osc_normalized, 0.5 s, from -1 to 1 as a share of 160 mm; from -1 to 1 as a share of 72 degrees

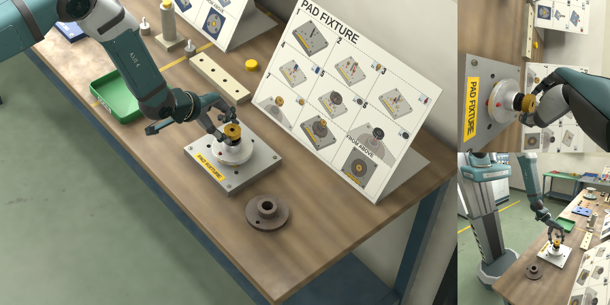R 697 3 100, 44 -48 -76, 74 68 0, 27, tips 15 17 124, 15 76 125, 6 43 74. Camera 112 -961 1320, 34 56 -75, 85 -52 -1

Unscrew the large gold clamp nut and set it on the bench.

[0.003, 0.007, 0.000, 0.000, 0.000, 0.000, 0.54, -0.001, 0.027, -0.003, 0.002, -0.045, 0.000, 0.000, 0.000, 0.000]
